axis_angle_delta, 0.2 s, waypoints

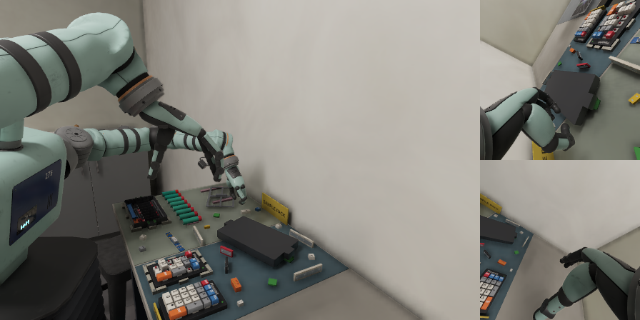R 480 -200 1139, 0 0 -100, 100 0 0, 81, tips 13 -10 103, 18 89 104, 3 90 105. L 604 219 885, 14 10 -99, -45 89 3, 13, tips 14 -22 91, 14 -57 91, 5 -36 62. Base. Camera 524 -631 1297, 9 95 -30, 100 -9 2

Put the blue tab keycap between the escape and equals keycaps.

right position: -0.1 0.0 -0.1; rotation: 0.87 0.48 0.11 0.2
left position: 3.3 3.7 0.0; rotation: 0.54 -0.80 0.26 0.7; gripper: 1.3; thumb: 0.0 0.0 0.0; index: 0.0 0.1 0.0; middle: 0.0 0.0 -0.1
base: -0.1 0.0 0.0
